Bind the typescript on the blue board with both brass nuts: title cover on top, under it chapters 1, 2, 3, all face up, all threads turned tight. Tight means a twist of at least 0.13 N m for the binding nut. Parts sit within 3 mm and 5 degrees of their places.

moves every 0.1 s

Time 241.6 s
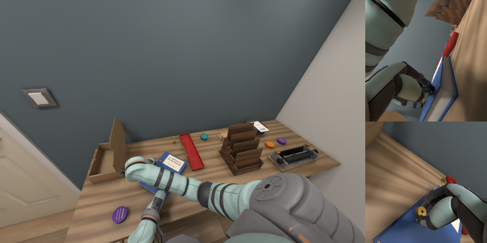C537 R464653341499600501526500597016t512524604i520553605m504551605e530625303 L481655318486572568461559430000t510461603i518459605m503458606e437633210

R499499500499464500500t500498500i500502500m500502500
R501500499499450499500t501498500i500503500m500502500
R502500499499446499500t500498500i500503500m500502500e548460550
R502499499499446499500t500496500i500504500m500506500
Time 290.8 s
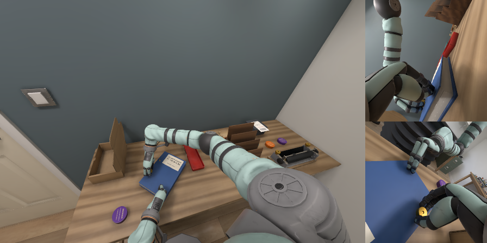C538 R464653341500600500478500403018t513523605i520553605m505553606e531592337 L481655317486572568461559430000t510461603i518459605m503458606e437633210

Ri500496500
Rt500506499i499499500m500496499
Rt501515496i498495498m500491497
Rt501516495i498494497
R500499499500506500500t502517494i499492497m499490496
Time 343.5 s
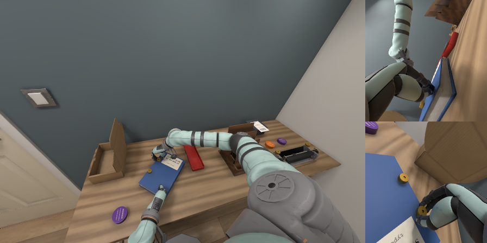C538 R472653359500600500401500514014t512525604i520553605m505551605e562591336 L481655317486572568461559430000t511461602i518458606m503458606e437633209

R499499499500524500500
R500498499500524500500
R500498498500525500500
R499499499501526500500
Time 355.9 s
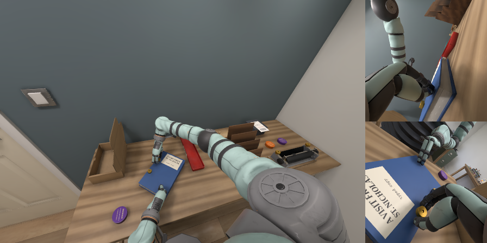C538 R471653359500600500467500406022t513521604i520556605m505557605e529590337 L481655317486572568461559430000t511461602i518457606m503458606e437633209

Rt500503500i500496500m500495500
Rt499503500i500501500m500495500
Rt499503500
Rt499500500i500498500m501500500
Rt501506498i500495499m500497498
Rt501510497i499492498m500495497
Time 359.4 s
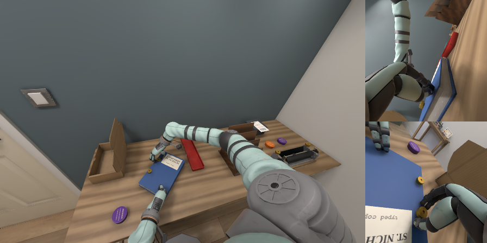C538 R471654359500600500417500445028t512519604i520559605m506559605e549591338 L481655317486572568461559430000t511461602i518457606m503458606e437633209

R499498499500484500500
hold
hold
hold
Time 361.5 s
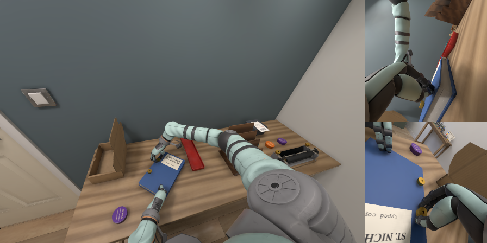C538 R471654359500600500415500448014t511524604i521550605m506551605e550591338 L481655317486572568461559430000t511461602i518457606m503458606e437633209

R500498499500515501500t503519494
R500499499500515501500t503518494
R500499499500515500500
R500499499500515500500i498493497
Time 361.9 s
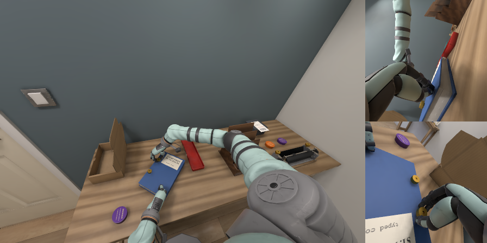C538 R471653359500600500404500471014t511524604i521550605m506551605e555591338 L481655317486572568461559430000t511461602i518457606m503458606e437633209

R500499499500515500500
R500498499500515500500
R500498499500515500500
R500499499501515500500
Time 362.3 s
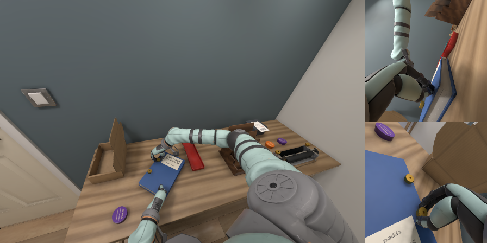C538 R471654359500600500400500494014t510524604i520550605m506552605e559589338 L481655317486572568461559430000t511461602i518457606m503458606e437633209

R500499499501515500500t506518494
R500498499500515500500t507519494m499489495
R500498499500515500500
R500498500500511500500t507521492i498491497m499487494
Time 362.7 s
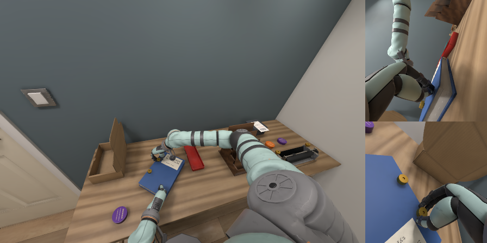C538 R471653359500600500401500515014t510524604i520550605m505552605e562589338 L481655317486572568461559430000t511461602i518457606m503458606e437633209

Rt507524490i498490496m499486493
R500499499500502500500t507525490i498489496
Rm499485493
hold
hold
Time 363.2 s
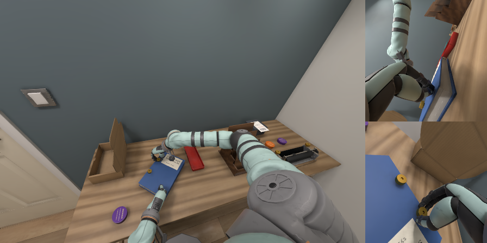C538 R471654359500600500402500518013t511525604i521549605m506552605e562589337 L481655317486572568461559430000t511461602i518457606m503458606e437633209

R500498499500499500500t504513496i498495498m499492497
R500498499500497500500t500501500i499500500m499500500
R500499499500494500500t500499500i500501500m499501500
R500499499500490499500t500499500i500501500m500502500
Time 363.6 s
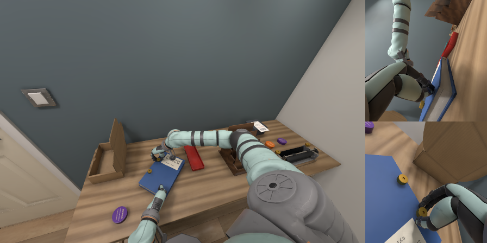C538 R471654359500600500401500511017t510523604i520551605m506553606e561589338 L481655317486572568461559430000t511461602i518457606m503458606e437633209

R500499500500483499500t500499500i500502500m500502500
R500499500500476500500t500498500i500503500m500503500
R501499500500470500500t501494500i500508500m500507500
R500498499500465500500t502495500i500508500m500508500
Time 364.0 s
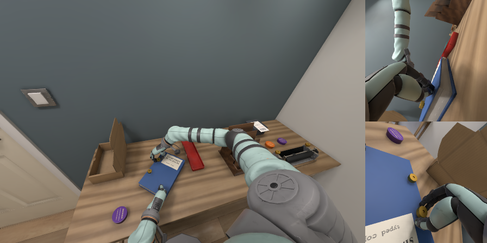C538 R471654359500600500404501473025t511519604i520556605m506557605e557589338 L481655317486572568461559430000t511461602i518457606m503458606e437633209

R500498499500461500500t502498500i500505500m500507500
R500498499500461500500m500503500
R499498499500475500500m500499500
R500498499500491500500
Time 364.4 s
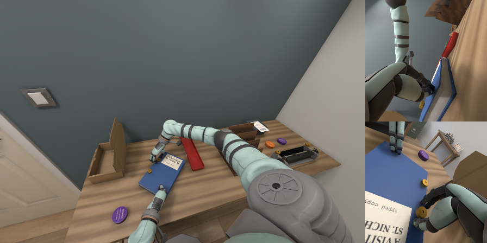C538 R471653359500600500425500434030t512518604i520560605m506561605e546590339 L481655317486572568461559430000t511461602i518457606m503458606e437633209

hold
hold
Rt500502500i500498500m500497500
Rt500504500i500495500m500495500
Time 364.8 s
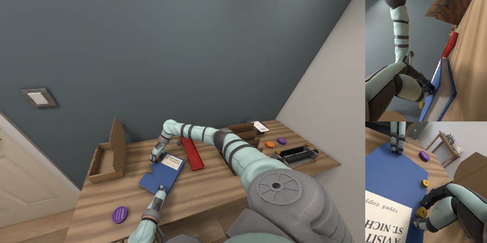C538 R471653359500600500425500434027t512519604i520559605m506559605e546590339 L481655317486572568461559430000t511461602i518457606m503458606e437633209

Rt500504500m500495500
Rt500504500i500495500m500495500
R500499499t500504500i500495500m500495500
Rt500504500i500495500m500495500
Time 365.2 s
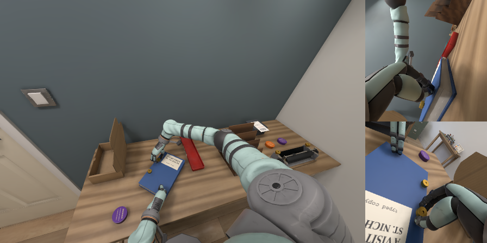C538 R471653359500600500425500434018t512523604i521553605m506554606e546590339 L481655317486572568461559430000t511461602i518457606m503458606e437633209

Rt500499500i500495500m500499500
Rt501504499i499498499m499497498
Rt502515496i498494498m499492497
Rt503525491i498490496m499488495
R500499500500501500500t503526489i498488495m499487494
R500499499500506500500t502526489i498487495m500487494
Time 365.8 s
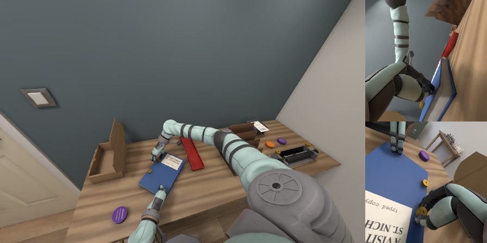C538 R471654359500600500425500434014t513526604i521551605m505552605e546591339 L481655317486572568461559430000t511461602i518457606m503458606e437633209

R499498499500511500500t502525490
R499498499500513500500i497487495m500487494
R500499499500514500500
R500499499500514500500
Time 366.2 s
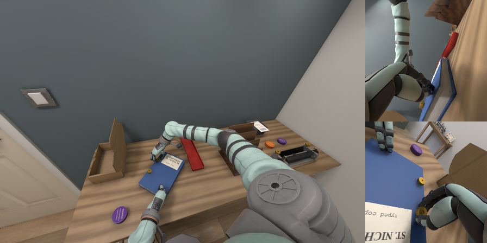C538 R471654359500600500414500449013t511525604i520550605m506552605e551591339 L481655317486572568461559430000t511461602i518457606m503458606e437633209

R499498499500514500500
R499499499500514500500e510495501
R499499499500513500500
R499498500500514500500t508526489i498489496
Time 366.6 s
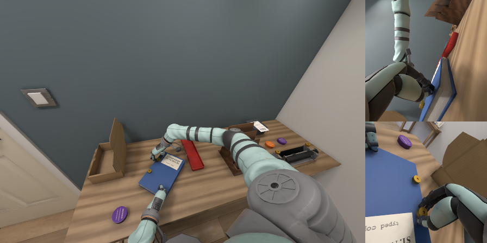C538 R471653359500600500405500468013t508525604i520549605m506552605e555589339 L481655317486572568461559430000t511461602i518457606m503458606e437633210

R499498500500514500500
R499499500500514500500
R499499500500514500500
R500498500501514500500t510526489
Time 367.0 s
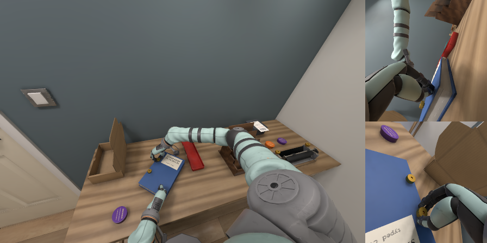C538 R471653359500600500401500488012t508525604i521549605m506552605e558587339 L481655317486572568461559430000t511461602i518457606m503458606e437633210

R499499499501513500500
R499499500500508501500
Rt511526489m499486493
hold
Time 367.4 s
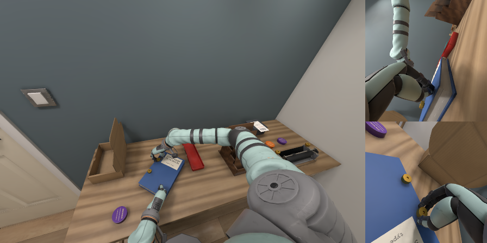C538 R471653359499600500400499500012t508525604i521549605m506552605e560587339 L481655317486572568461559430000t511461602i518457606m503458606e437633210

hold
Rt506514496i498495498m499493497
R500499499500498499500t499500500i500499500m499500500
R500499500500494499500t500499500i500501500m500501500
R500499500500488500500t500499500i500502500m500501500
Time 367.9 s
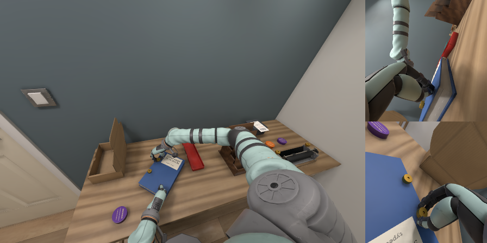C538 R471653359500600500400500496016t507523604i521550605m506553606e559587339 L481655317486572568461559430000t511461602i518457606m503458606e437633210

R500499500500475500500t501499500i500502500m500502500
R500499500500461500500t500498500i500503500m500503500
R500499500500452500500t502494500i500508500m500507500
R500498499500452500500t503495500i500509500
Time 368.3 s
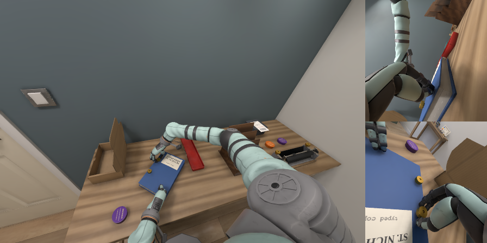C538 R471654359500600500416500446022t508521604i521554605m506556605e549590339 L481655317486572568461559430000t511461602i518457606m503458606e437633209

R500498499500469500500t504497500i499507500
R500498499t503500500i499502500m500501500
R501498499501498499500
hold
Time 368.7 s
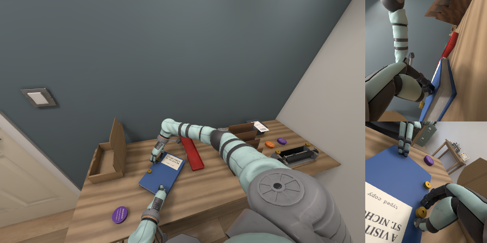C538 R471653359500600500434500425029t512519604i520560605m506561606e542590339 L481655317486572568461559430000t511461602i518457606m503458606e437633209

R500499499500500500500t501503500i500498500m500497499
Rt501505500i500496500m500494499
Ri500496500m500495500
Rt500504500i500496500m500496500
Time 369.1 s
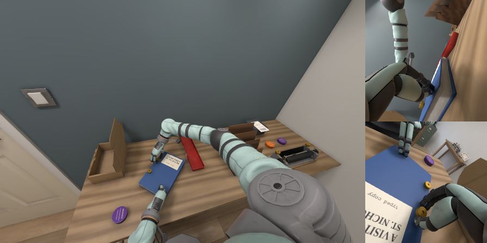C538 R471653359500600500434500425022t513522604i520557605m506556605e542590339 L481655317486572568461559430000t511461602i518457606m503458606e437633209

Rt500501500i500496500m500496500
Rt500498500i500496500m500495500
Ri500495500
Ri500495500m499501500
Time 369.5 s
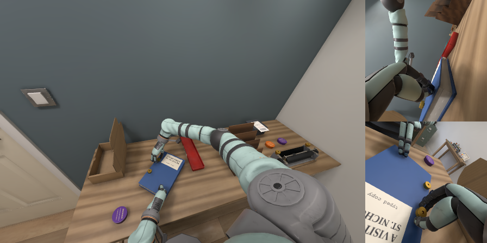C538 R471653359500600500434500425018t513521604i520552605m506552606e542590339 L481655317486572568461559430000t511461602i518457606m503458606e437633209

Ri500495500
Rt500506499i499498499m499496499
Rt501515496i498494497m500491497
Rt502522493i498491496m500488495
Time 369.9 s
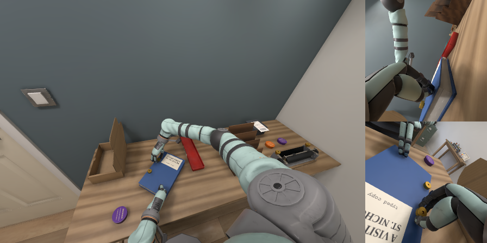C538 R471653359500600500434500425015t513524604i520551605m505551605e542590339 L481655317486572568461559430000t511461602i518457606m503458606e437633209

R500499500500501500500t502517495m500491496
R500498500500506500500m499491496
R500498499500511500500
R500499499500513500500t502518494i498490497m499490496
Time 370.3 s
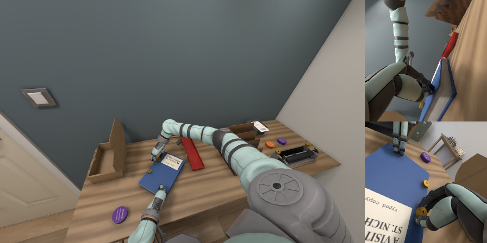C538 R471653359500600500426500433014t512524604i521550605m505551605e544590339 L481655317486572568461559430000t511461602i518457606m503458606e437633209

R500499499500514500500t502517495i498491497m500491496
R500499499500514500500t503518494m500490496
R500499500500514500500t505521493i497490496m500488495
R500499500500514500500t506523491i497490496m499487494
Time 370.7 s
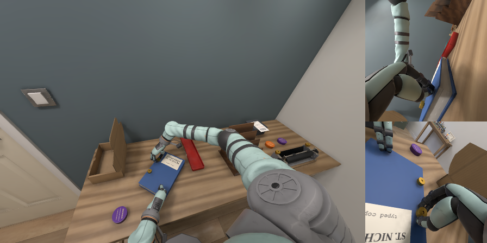C538 R471653359500600500415500447013t510524604i521550605m505552605e550590339 L481655317486572568461559430000t511461602i518457606m503458606e437633210

R500499499500514500500t507524490i497489495m499486493
R500499500500514500500e511495501
R499499500501514500500t509524491
R499498500501514500500
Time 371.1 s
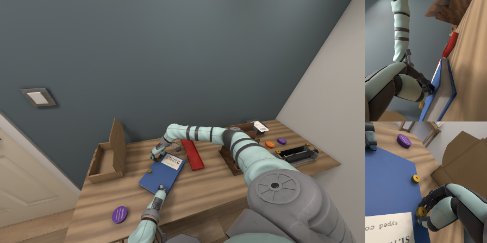C538 R471653359500600500405500469012t508525603i520550605m505550605e555588339 L481654317486572568461559430000t511461602i518457606m503458606e437633209

R500498499500514500500
R500498498500514500500t511524490i497487495m500488494
R500498498500513500500
R500498498500508501500
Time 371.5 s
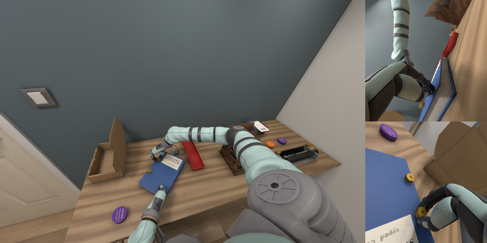C538 R471653359500600500401500487012t507525603i520550605m506550605e558586339 L481654317486572568461559430000t511461602i518458606m503458606e437633209

hold
Rt513524490m498488494
hold
Rt511519494i498490497m498491496
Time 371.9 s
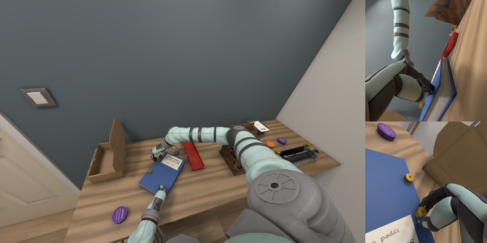C538 R471653359499600500401499488012t507525603i520550605m505550605e559586339 L481654317486572568461559430000t511461602i518458606m503458606e437633209

Rt504506499i499497499m500497499
R500499498500498499500t500499500i500501500m501500500
R500499498500494499500t500499500m501501500
R500499499500488500500t501498500i500502500m501502500
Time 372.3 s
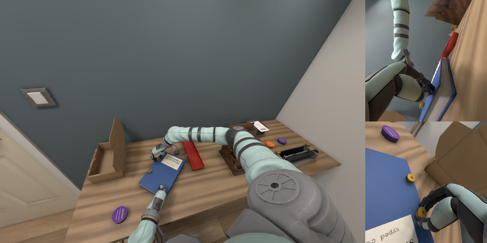C538 R471653359500600500402500482016t506523604i520552605m506552605e558587339 L481655317486572568461559430000t511461602i518457606m503458606e437633209

R500499499500476500500t501498500i500502500
R501499499500464500500t502495500i500506500m501507500
R500498500500457500500t503496500i500507500m500508499
R500498500500459500500t504497501i500505500
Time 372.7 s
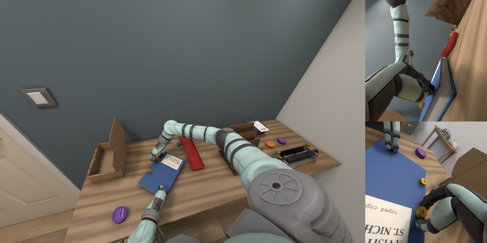C538 R471653359499600500425499433027t509519604i520558605m507558605e548589339 L481655317486572568461559430000t511461602i518457606m503458606e437633209

R500498499500474500500t504499501m499503500
Rt503500501
hold
hold
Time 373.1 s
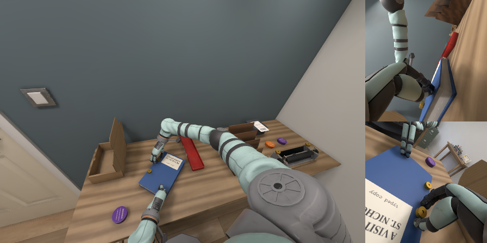C538 R471653359499600500436499423029t512518605i520559605m506560605e541589339 L481655317486572568461559430000t511461602i518457606m503458606e437633209

Rt501504500i500498500m499498500
Rt501506500i500495500m500495500
hold
Rt500505500i500495500m500495500
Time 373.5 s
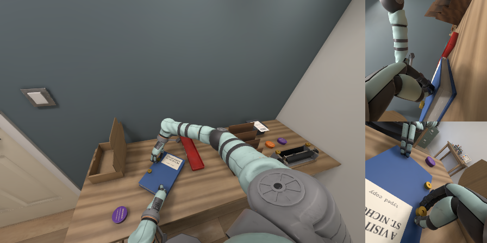C538 R471653359500600500436500423020t513523605i520555605m506556605e541589339 L481655317486572568461559430000t511461602i518457606m503458606e437633209

Rt500500499i500495500m500495500
Rt500499500i500495500m500495500
Ri500501500m500495500
Rt501507499i500498499m500499499
Rt502518494i499493497m499495497
Rt502521493i498490497m499492496
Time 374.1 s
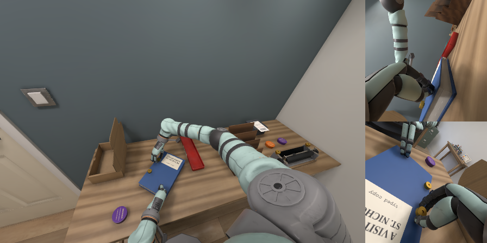C538 R471653359500600500436500423016t513524604i520553605m506553605e541589339 L481655317486572568461559430000t511461602i518457606m503458606e437633209

Rt501518494
R499498499500506500500i498490497
R499498499500512500500t501518494
R500498499500514500500
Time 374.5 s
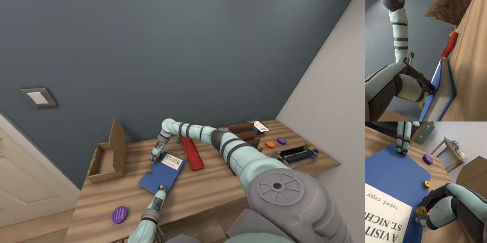C538 R471653359500600500430500429014t512525604i520552605m505552605e544590339 L481655317486572568461559430000t511461602i518457606m503458606e437633209

R500499499500514500500t502519493m500492496
R499498499500514500500t503520493i498490496m500491496
R499498499500515500500t504521492i498489496
R499499499500515500500t506524491i498489496m499489495e512496500
